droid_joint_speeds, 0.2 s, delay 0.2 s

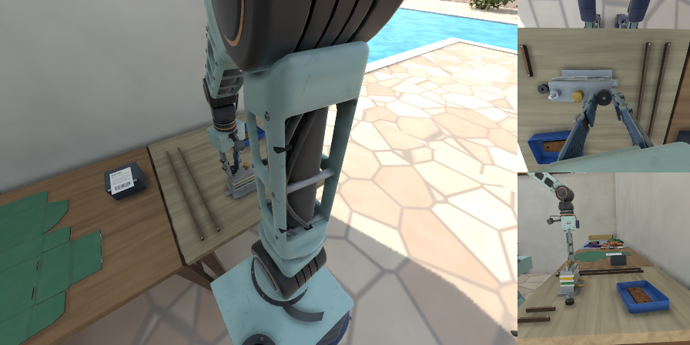R joints -3 5 -12 124 2 50 155, 388 -49 148, 1 0 -100, -26 97 0, 32. Torso joints 293. Camera -15 94 625, 54 -34 -77, -54 -84 0

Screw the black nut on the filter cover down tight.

[0.09, -0.01, 0.12, 0.01, -0.04, -0.02, -1.54, 0.69, 0.000]
